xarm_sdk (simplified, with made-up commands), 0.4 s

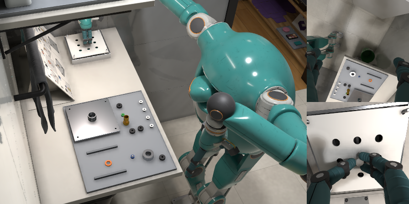R 394 -631 51, 0 3 -100, 14 99 3, 5, tips 0 -12 145, 12 9 146, -12 11 146. L 339 320 319, -1 0 -100, 96 26 -1, 126, tips 0 75 145, 12 -74 147, -12 -74 147. Base. Camera 849 885 1350, -33 -59 -74, -90 42 6
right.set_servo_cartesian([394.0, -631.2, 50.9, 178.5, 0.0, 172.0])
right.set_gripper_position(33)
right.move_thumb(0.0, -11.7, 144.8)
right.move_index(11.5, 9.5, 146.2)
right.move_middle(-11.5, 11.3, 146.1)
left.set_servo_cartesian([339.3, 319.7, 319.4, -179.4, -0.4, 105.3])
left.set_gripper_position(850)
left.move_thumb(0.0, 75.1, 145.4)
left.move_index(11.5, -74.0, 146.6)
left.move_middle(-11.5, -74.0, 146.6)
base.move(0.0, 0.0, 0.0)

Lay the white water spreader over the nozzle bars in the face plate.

right.set_servo_cartesian([394.2, -631.1, 43.4, 178.5, 0.0, 172.0])
right.set_gripper_position(0)
right.move_thumb(0.0, -3.0, 141.1)
right.move_index(11.5, 2.5, 143.6)
right.move_middle(-11.5, 4.1, 143.4)
left.set_servo_cartesian([339.2, 319.8, 319.4, -179.4, -0.4, 105.3])
base.move(-0.2, -0.2, 0.0)
